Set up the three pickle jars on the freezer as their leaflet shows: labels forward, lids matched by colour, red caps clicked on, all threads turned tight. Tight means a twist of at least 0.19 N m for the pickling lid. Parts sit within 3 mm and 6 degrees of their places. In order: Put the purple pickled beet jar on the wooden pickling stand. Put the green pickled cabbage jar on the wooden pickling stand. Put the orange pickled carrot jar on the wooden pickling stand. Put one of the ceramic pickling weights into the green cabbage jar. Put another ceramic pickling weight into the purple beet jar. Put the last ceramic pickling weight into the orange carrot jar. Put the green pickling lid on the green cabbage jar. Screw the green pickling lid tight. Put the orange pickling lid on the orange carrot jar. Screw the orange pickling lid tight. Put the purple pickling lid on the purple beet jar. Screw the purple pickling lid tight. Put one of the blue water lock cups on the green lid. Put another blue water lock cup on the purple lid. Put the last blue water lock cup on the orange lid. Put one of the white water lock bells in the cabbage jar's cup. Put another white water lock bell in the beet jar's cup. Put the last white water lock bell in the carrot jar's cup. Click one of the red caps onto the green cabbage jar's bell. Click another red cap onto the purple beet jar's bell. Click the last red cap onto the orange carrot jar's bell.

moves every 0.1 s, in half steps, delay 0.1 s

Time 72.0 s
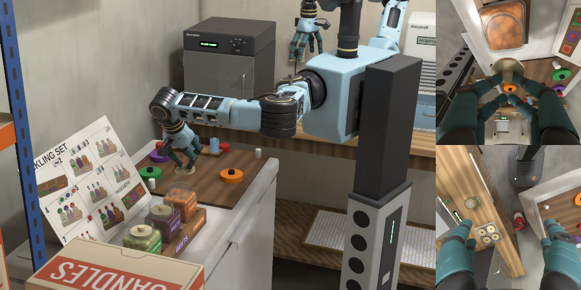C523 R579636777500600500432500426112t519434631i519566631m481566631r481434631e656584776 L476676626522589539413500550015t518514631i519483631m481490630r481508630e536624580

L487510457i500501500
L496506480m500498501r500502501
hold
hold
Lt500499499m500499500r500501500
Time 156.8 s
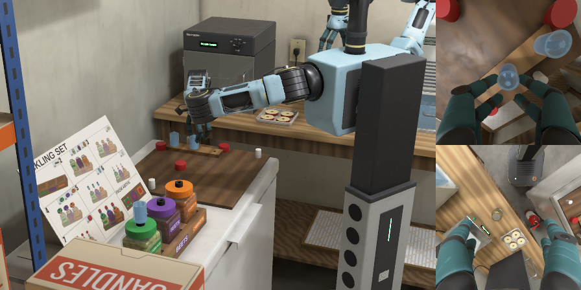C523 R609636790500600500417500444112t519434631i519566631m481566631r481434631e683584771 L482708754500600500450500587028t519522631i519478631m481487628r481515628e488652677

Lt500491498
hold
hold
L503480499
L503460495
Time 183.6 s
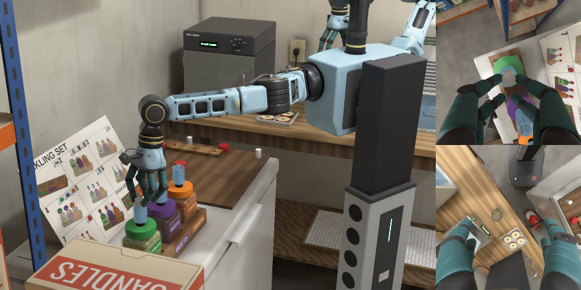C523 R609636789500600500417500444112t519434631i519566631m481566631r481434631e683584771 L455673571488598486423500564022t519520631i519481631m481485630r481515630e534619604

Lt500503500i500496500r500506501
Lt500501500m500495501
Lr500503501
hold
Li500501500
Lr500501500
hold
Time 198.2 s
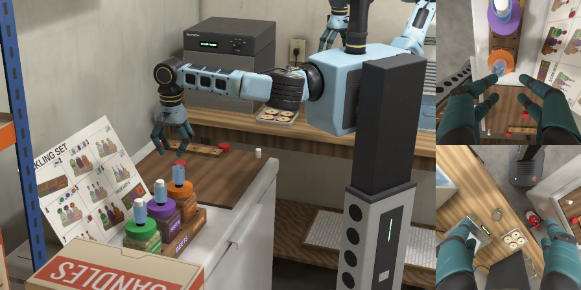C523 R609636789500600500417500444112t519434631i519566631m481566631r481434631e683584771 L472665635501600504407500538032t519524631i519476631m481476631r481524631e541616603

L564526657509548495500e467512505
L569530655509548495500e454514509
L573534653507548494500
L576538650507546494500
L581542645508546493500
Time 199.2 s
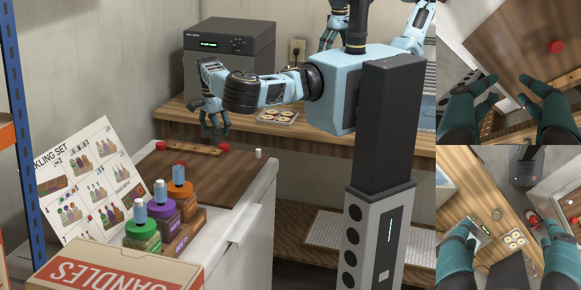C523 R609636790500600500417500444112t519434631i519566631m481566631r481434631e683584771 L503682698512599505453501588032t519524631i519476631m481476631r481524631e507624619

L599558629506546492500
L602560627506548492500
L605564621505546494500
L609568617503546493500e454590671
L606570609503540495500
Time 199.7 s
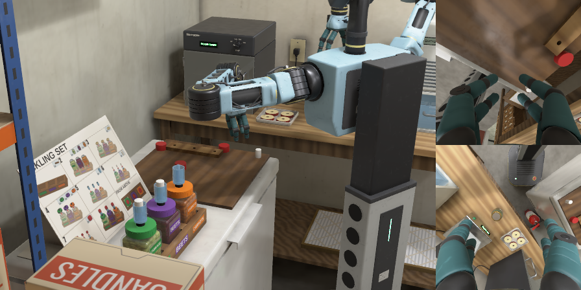C523 R609636790500600500417500444112t519434631i519566631m481566631r481434631e683584771 L524695724519598501486501599032t519524631i519476631m481476631r481524631e488642652

L601570597503532497500
L583564573
L561554550503508499500
L534536527
hold
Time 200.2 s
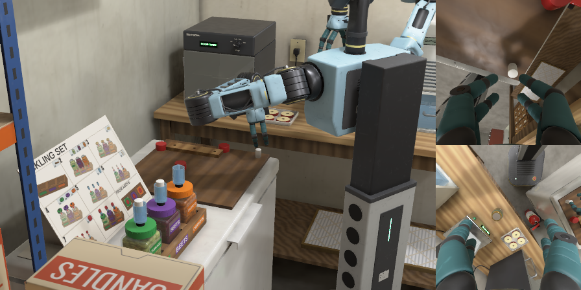C523 R609636790500600500417500444112t519434631i519566631m481566631r481434631e683584771 L540708740521598499501501600032t519524631i519476631m481476631r481524631e489654675

L506506501
hold
hold
hold
hold
hold
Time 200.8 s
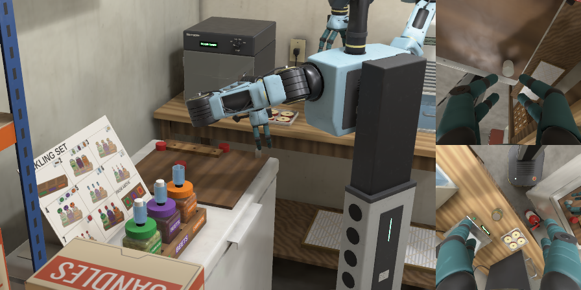C523 R609636790500600500417500444112t519434631i519566631m481566631r481434631e683584771 L541709740521598499500500600032t519524631i519476631m481476631r481524631e489654675

L499500497
hold
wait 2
L499508497502500501500
L499518497
L500526496
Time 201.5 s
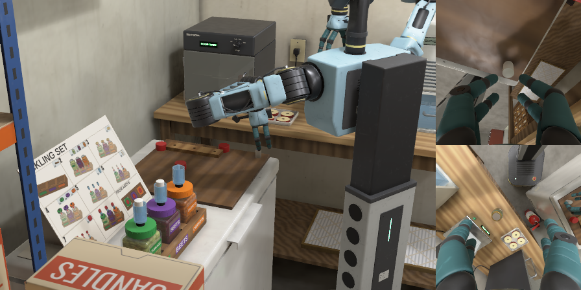C523 R609636790500600500417500444112t519434631i519566631m481566631r481434631e683584771 L540710740521598500500500600032t519524631i519476631m481476631r481524631e489654674

L499528497
L501520498
L501510498
hold
Lt500494500i500505500m500505500r500495500
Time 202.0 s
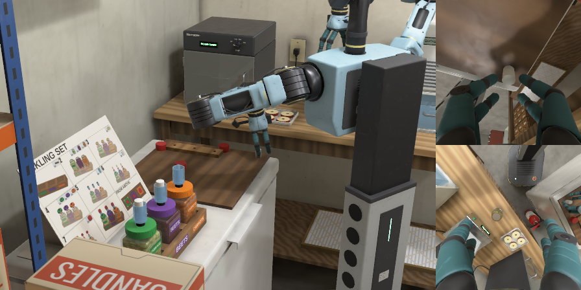C523 R609636790500600500417500444112t519434631i519566631m481566631r481434631e683584771 L540714740521598500500500600032t519524631i519476631m481476631r481524631e489656674

Li500510500
Lt500494500i500506500m500505500r500495500
Lt500494500i500504500m500505500r500495500
Li500503500m500505500r500495500
Lt500498499i500502499m500502499r500498499
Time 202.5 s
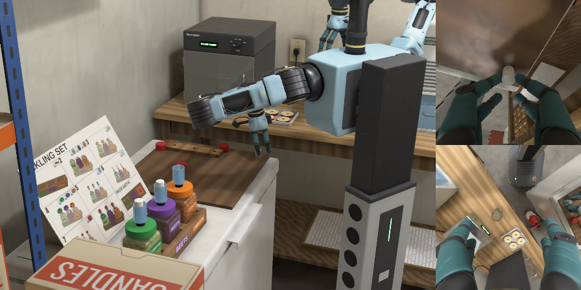C523 R609636790500600500417500444112t519434631i519566631m481566631r481434631e683584771 L540714740521598500500500600018t519517632i519482631m481483631r481517631e489656674

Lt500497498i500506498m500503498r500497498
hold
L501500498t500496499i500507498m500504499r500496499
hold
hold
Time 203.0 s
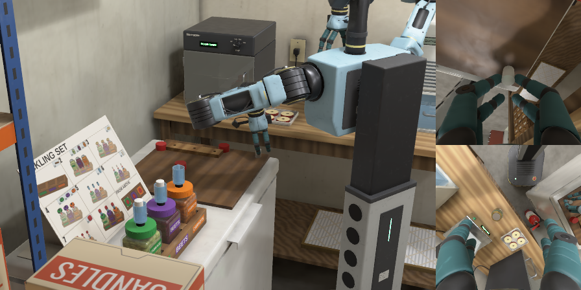C523 R609636790500600500417500444112t519434631i519566631m481566631r481434631e683584771 L540714740521598500500500600017t519516631i519483631m481488629r481512629e489656674

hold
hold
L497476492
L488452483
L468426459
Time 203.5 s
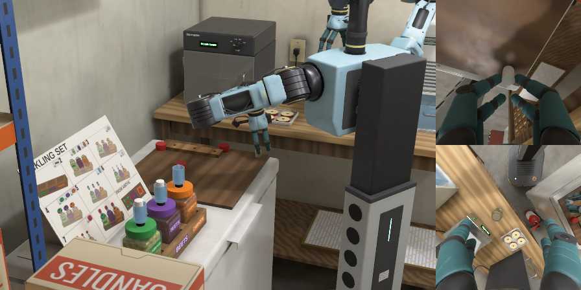C523 R609636790500600500417500444112t519434631i519566631m481566631r481434631e683584771 L539709738521598500500499600015t519516631i519484631m481489629r481512629e489654673

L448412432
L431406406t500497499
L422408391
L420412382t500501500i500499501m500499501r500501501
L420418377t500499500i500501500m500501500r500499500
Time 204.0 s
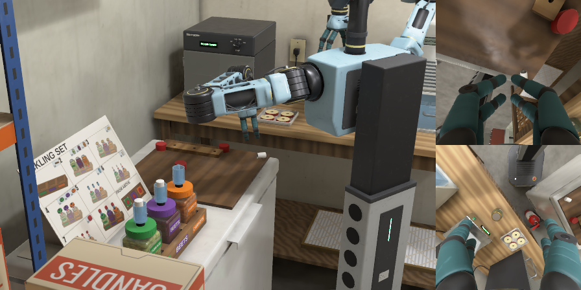C523 R609636790500600500417500444112t519434631i519566631m481566631r481434631e683584771 L525692720520598502500498600007t519512630i519489629m481488629r481512629e489639647

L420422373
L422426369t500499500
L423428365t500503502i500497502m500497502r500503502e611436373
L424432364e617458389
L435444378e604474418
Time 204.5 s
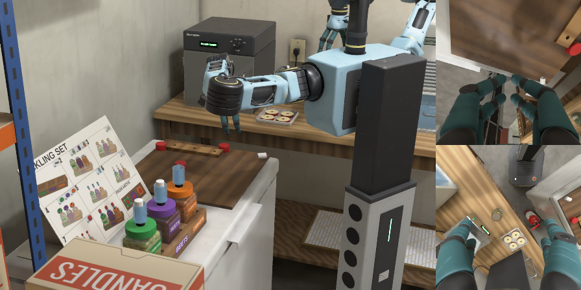C523 R609636790500600500417500444112t519434631i519566631m481566631r481434631e683584771 L506674690520598501500499600010t519514632i519487631m481487631r481513631e510623617

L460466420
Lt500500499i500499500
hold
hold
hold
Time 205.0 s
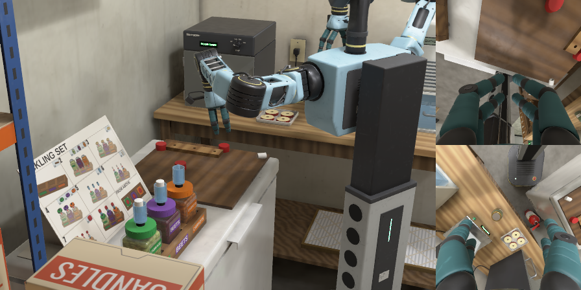C523 R609636790500600500417500444112t519434631i519566631m481566631r481434631e683584771 L503672683521598500500499600012t519514631i519486631m481486631r481514631e518621611

hold
L508504510500516500500t500507501i500493500m500493500r500507500
L513508524500534500500t500512501i500488500m500488500r500512500
L520514542501556498500t500511500
L526520554499572497500
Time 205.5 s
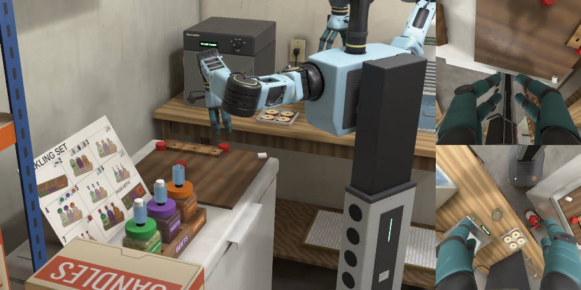C523 R609636789500600500417500444112t519434631i519566631m481566631r481434631e683584771 L505673687521598495522500597033t519525631i519476631m481476631r481524631e512622614

L531522561498582495500
L535524562498586495500
L536524561497586492500
L537526559494586493500
L539526560491584491500
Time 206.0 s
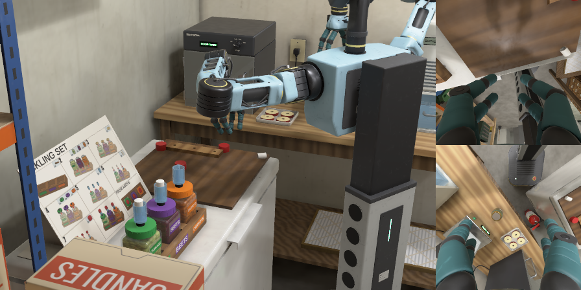C523 R609636790500600500417500444112t519434631i519566631m481566631r481434631e683584771 L512679700518596479576500565036t519526631i519474631m481474631r481526631e495631634

L539526558488584492500
L541526559486584491500e459554631
L542528557485584493500e473540635
L543528555482584496500e484522640
L542528552480584500500e495502641
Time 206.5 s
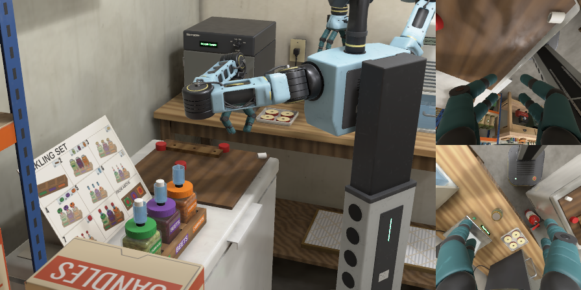C523 R609636790500600500417500444112t519434631i519566631m481566631r481434631e683584771 L519684711506592462599499514036t519526631i519474631m481474631r481526631e486641662

L542528552477582503500e504484643
L543530551478582505500e518474643
L541530550476582509500e529466641
L543530546477582511500e546466640
L543532544477580516500e560462638
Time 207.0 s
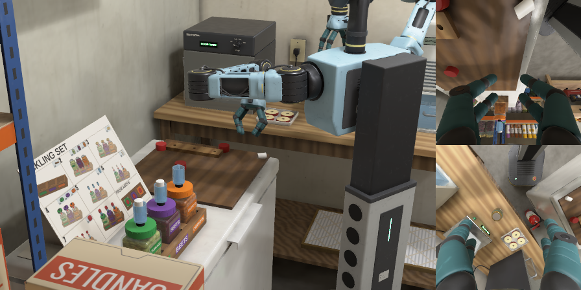C523 R609636790500600500417500444112t519434631i519566631m481566631r481434631e683584771 L528692724471582451586500448036t519526631i519474631m481474631r481526631e490636693

L544532542478580519500e577452635
L544534542478580523500e595446632
L543536540479578526500e609444621
L541538535482578529500e629448612
L539540531487574529500e641452596
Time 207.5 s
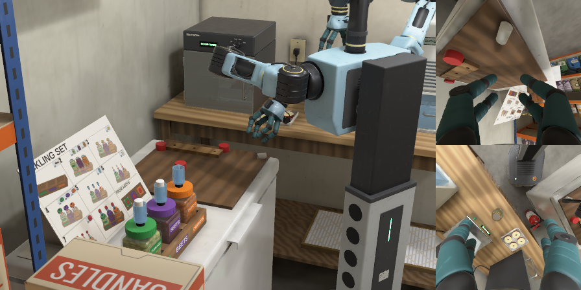C523 R609636790500600500417500444112t519434631i519566631m481566631r481434631e683584771 L535699732435567465547500412036t519526631i519474631m481474631r481526631e511626721

L535542525492556523500e628468572
L529542518497536516500
L517528510499518506500
L507514503
hold
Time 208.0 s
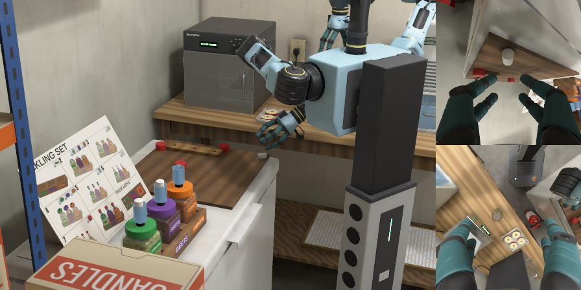C523 R609636790500600500417500444112t519434631i519566631m481566631r481434631e683584771 L540705737420557482522500402036t519526631i519474631m481474631r481526631e529624732

hold
hold
hold
L499514497
L497528497502498501500
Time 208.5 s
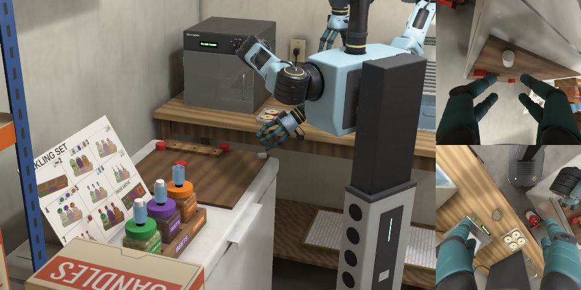C523 R609636790500600500417500444112t519434631i519566631m481566631r481434631e683584771 L540707737420557482522500402036t519526631i519474631m481474631r481526631e529624732

L497538497
L499540497
L501536498
L501530498
L499520497
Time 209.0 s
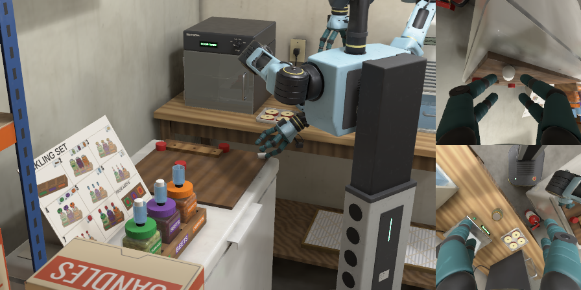C523 R609636790500600500417500444112t519434631i519566631m481566631r481434631e683584771 L540714737420557482523500403036t519526631i519474631m481474631r481526631e531630733

hold
hold
Lt500494500i500506500m500507500r500493500
Lt500488500i500512500m500512500r500488500
Lt500493500i500506500m500506500r500494500
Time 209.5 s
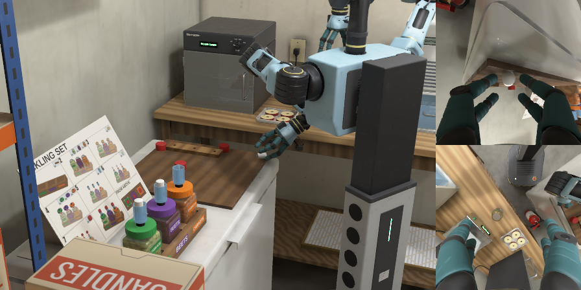C523 R609636790500600500417500444112t519434631i519566631m481566631r481434631e683584771 L540715737420557482523501403026t519521631i519479631m481479632r481521632e531630733

Lt500496499i500507498m500507498r500493498
Lt500497500i500504500m500504500r500496500
Lt500497500i500505499m500505499r500495499
Lt500496499i500505499m500505499r500495499
hold
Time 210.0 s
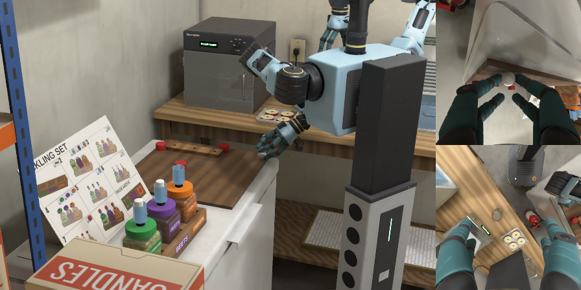C523 R609636790500600500417500444112t519434631i519566631m481566631r481434631e683584771 L540715737420557482522501403017t519516631i519483631m481487630r481513630e531630733

Lt500495499i500507498m500504499r500496499
Lt500496499m500503499r500497499
Li500508498
hold
hold
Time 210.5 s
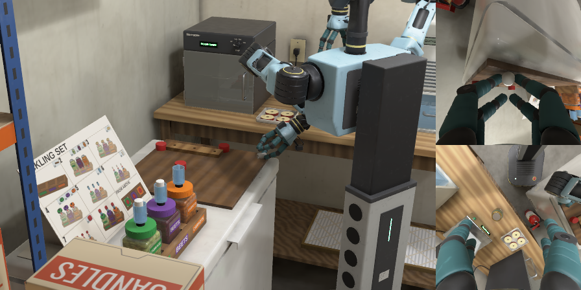C523 R609636790500600500417500444112t519434631i519566631m481566631r481434631e683584771 L540715737420557482522501403016t519516631i519484631m481491629r481509629e531630733

L495484497500496496500t500495498i500508497
L485466495502490492500
L456448486507476479500
L428438474512462468500
L408436460517450459500
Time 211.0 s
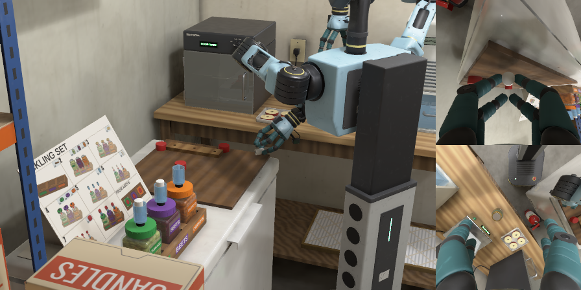C523 R609636790499600500417499444112t519434631i519566631m481566631r481434631e683584771 L534708735429566475534501406015t519516631i519484631m481491629r481509629e520622727

L401438448522440457500
L410444443525432461500
L420452443526424468500
L429458443526420472500e416500325
L432462442528418478500e434520318
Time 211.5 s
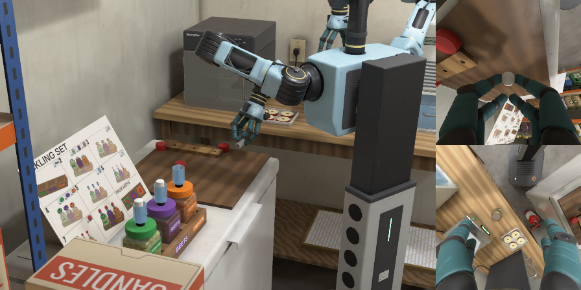C523 R609636790500600500417499444112t519434631i519566631m481566631r481434631e684584771 L516697724467587464575501434015t519516631i519484631m481491629r481509629e492612692

L434464439528418482500e452546313
L435466435531418486500e476560308
L436466433533418491500
L440466430533418495500
L442466429531418499500
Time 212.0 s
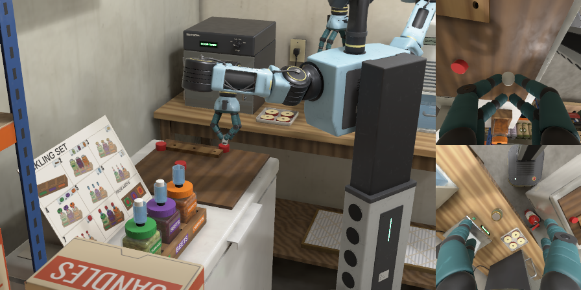C523 R609636789500600500417500444112t519434631i519566631m481566631r481434631e683584771 L502689709499598479600500495015t519516631i519484631m481491629r481509629e488624650

L444466426528418502500
L445466424523416506500
L446466422518414508500
L448468421516412509500e572560421
L452468418512412512500e573540428
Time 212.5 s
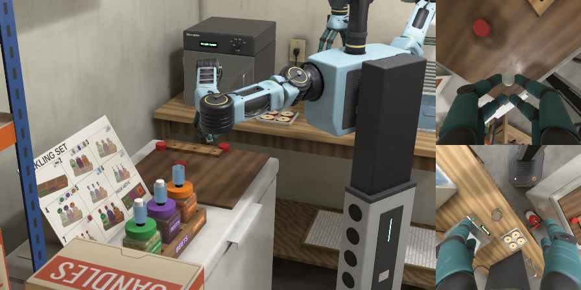C523 R609636790500600500417500444112t519434631i519566631m481566631r481434631e683584771 L490682694503600498583499555015t519516631i519484631m481491629r481509629e503642624

L455468415511412514500e572512434
L456466414509412515500e570494440
L458466415508412517500e570480444
L461466414506414520500e573468448
L462468414504414524500e572460454
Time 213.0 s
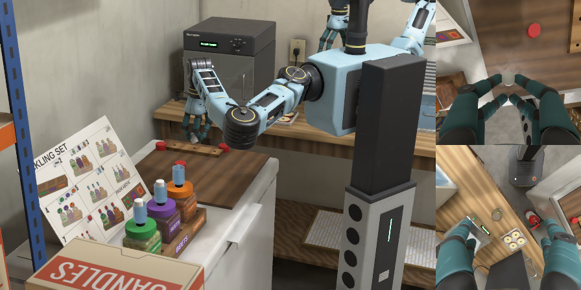C523 R609636790500600500417500444112t519434631i519566631m481566631r481434631e683584771 L481676678493600504539499592015t519516631i519484631m481491629r481509629e519642610

L467468414503414528500e571468460
L470468413500414529500e562482471
L473470415498416528500
L476472414494416528500e546472482
L478472413490416526500t500496499
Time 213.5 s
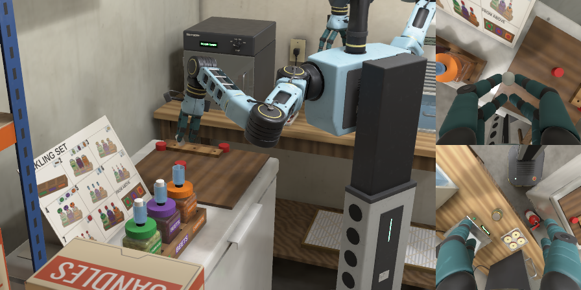C523 R609636789500600500417500444112t519434631i519566631m481566631r481434631e683583771 L474669657472596491470500595015t519516631i519484631m481491629r481509629e533638603

L481474412486414526500
L483476413484414526500e515452496
L486478410481414522500e509436500
L491480410477416520500e505424503
L499486411475416517500e498420508
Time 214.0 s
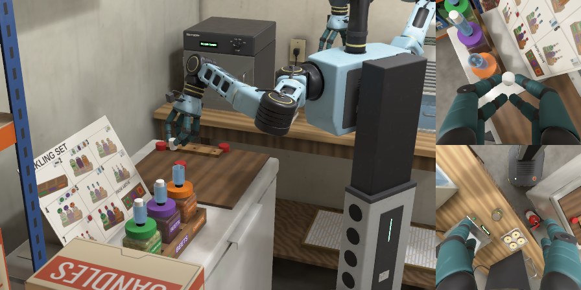C523 R609636789500600500417500444112t519434631i519566631m481566631r481434631e683584771 L471665639471589465423500564016t519516631i519484631m481491629r481509629e537627602

L506492415476422513500e496424514
L516502428482444509500e513432510
L524510443489470504500
L522510466495488502500
L515504483
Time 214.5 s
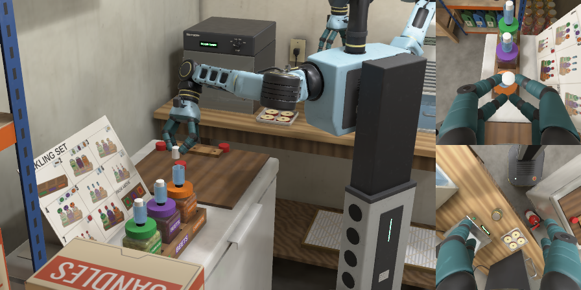C523 R609636789500600500417500444112t519434631i519566631m481566631r481434631e683583771 L474665624482582446405500531016t519516631i519484631m481491629r481509629e540615603

hold
hold
hold
hold
L502500501504500500500
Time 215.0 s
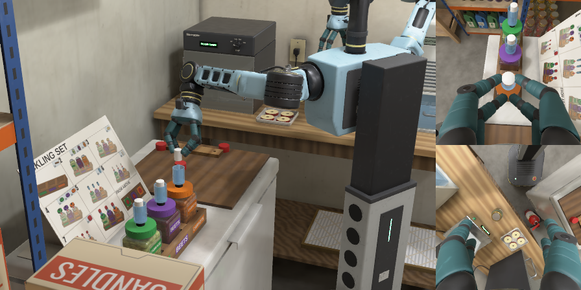C523 R609636789500600500417500444112t519434631i519566631m481566631r481434631e683584771 L474665623482582445405500531016t519516631i519484631m481491629r481509629e541614603

L502502501509500500500
L502514501509500500500
L502526501
L503534499
L503536499
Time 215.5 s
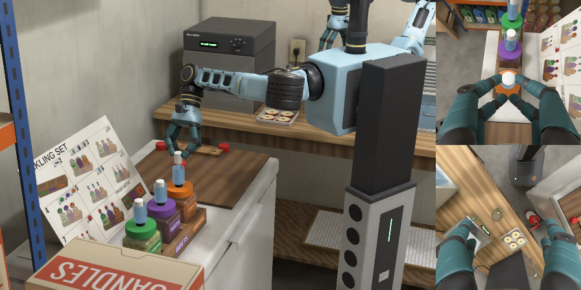C523 R609636789500600500417500444112t519434631i519566631m481566631r481434631e683584771 L474669624483584449405499531016t519516631i519484631m481491629r481509629e542615603

L502536501
L502532501
L502522501
Lt500497499i500506498
Lt500499500i500502500
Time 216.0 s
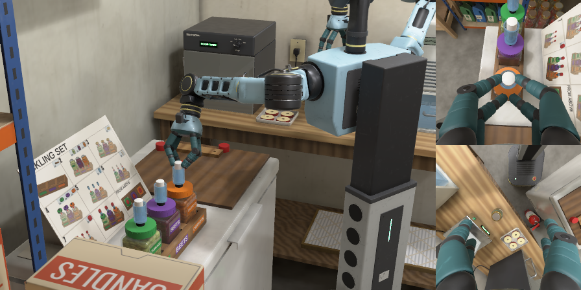C523 R609636789500600500417500444112t519434631i519566631m481566631r481434631e683584771 L474675624483584449405499531016t519516631i519484631m481491629r481509629e541615603

Lt500501500i500499500m500499500r500501500
Lt500503500i500497500m500496500r500504500
L503500499t500505499i500495499m500494500r500506500
Lt500506500i500494500m500490501r500510501
Lt500503500i500497500m500491501r500509501
Lm500493501r500507501
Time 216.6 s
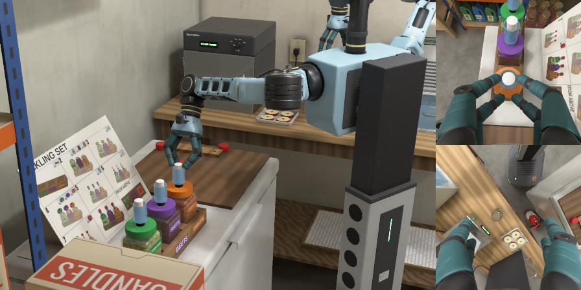C523 R609636789500600500417500444112t519434631i519566631m481566631r481434631e683584771 L474675624483584449405499531028t519522631i519478631m481482630r481518630e541615603

Lm500496501r500504501
hold
hold
L502480501
L500464504503500499500t500506500i500494500m500493500r500507500
L499456526508498497500t500508500i500492500m500491500r500509500e486508502
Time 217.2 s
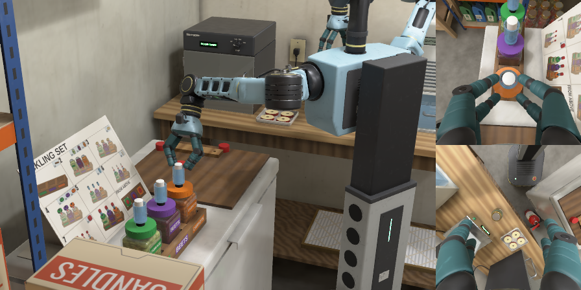C523 R609636789500600500417500444112t519434631i519566631m481566631r481434631e683583771 L474674624482584449405499531028t519522631i519478631m481479631r481522631e541615603

L497466554513498495500e467512505
L493490591520496494500e438522511
L489516618526494492500e417512523
L488538635531494490500e408506532
L490550641534494489500
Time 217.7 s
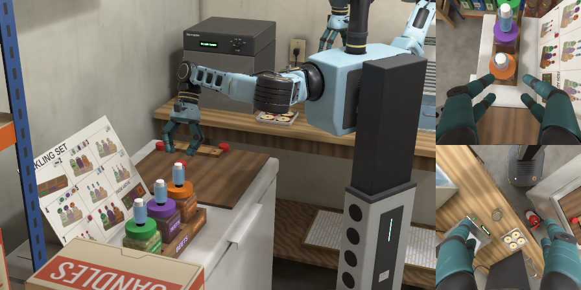C523 R609636789500600500417500444112t519434631i519566631m481566631r481434631e683584771 L473671640487591460404499529044t519530631i519470631m481470631r481530631e528618606

L492556642534494489500
L493560640535494492500
L494564638535494492500
L492566637535494492500
L493568635535494492500
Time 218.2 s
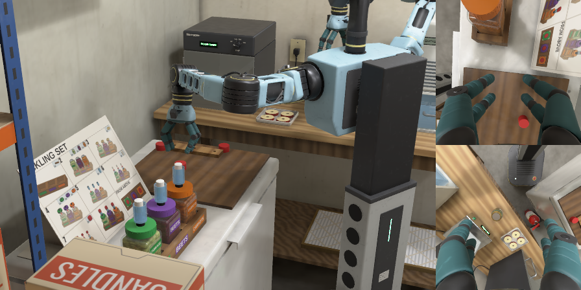C523 R609636790500600500417500444112t519434631i519566631m481566631r481434631e683584771 L470683671495598482403500524044t519530631i519470631m481470631r481530631e510623616

L493570635536492493500
L493574634536492493500
L493576629536494494500
L492576622530494496500
L494576609522496499500
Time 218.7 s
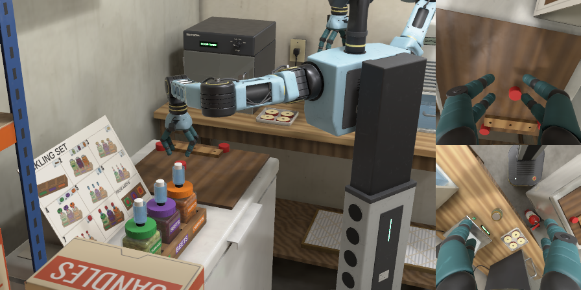C523 R609636790500600500417500444112t519434631i519566631m481566631r481434631e683584771 L468699700502600506402501519044t519530631i519470631m481470631r481530631e497630630

L496568584
L500556557
L500534529504500502500
L501516512
hold
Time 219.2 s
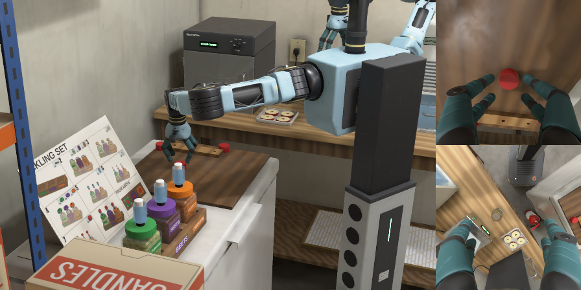C523 R609636790500600500417500444112t519434631i519566631m481566631r481434631e683584771 L467711715503599513402500518044t519530631i519470631m481470631r481530631e492636638

hold
hold
hold
hold
L503510499
L503522497500498500500
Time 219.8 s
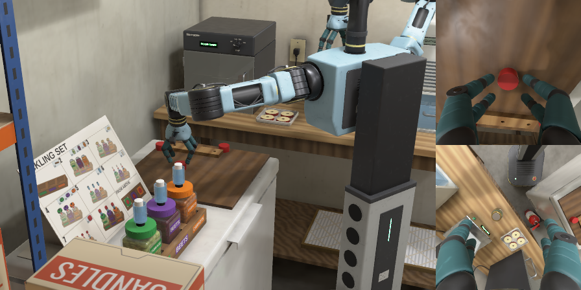C523 R609636790500600500417500444112t519434631i519566631m481566631r481434631e683584771 L467712715503599514402500518044t519530631i519470631m481470631r481530631e492636639

L503532497
L501534498
L501524498
L501512498
hold
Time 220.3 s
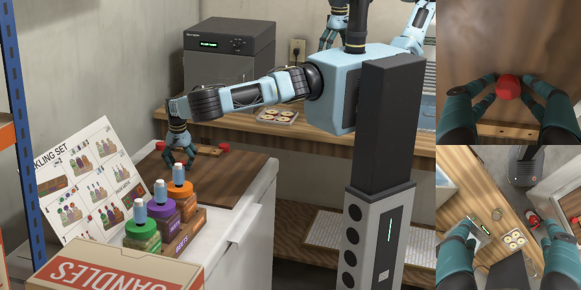C523 R609636790500600500417500444112t519434631i519566631m481566631r481434631e683584771 L467718715503599514402500517044t519530631i519470631m481470631r481530631e492637640

Lt500494500i500506500m500506500r500494500
Lt500488500i500512500m500512500r500488500
Lt500488500i500512500
Lt500489500i500511500m500511500r500489500
Lt500497499i500506498m500505499r500495499
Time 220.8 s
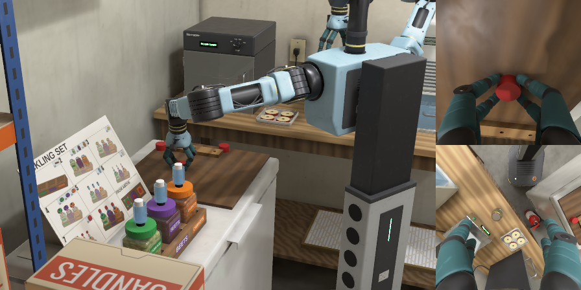C523 R609636790500600500417500444112t519434631i519566631m481566631r481434631e683584771 L467718715503599514402500517022t519518632i519481632m481480632r481520631e492637640

Lt500492496i500514494m500514495r500487495
Lt500487494i500523489m500522490r500479490
Lt500486494i500522490m500523490r500477490
Lt499493498i500514495m500513495r500486495
Lt499493498
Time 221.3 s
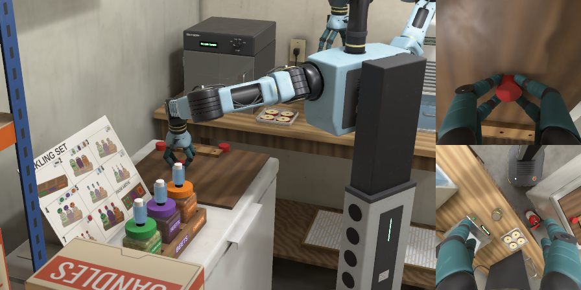C523 R609636790500600500417500444112t519434631i519566631m481566631r481434631e683584771 L467718715503599514402500517017t519516630i519483630m481483630r481518630e492637640

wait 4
L504498500
hold
hold
hold
L502476492502494501500
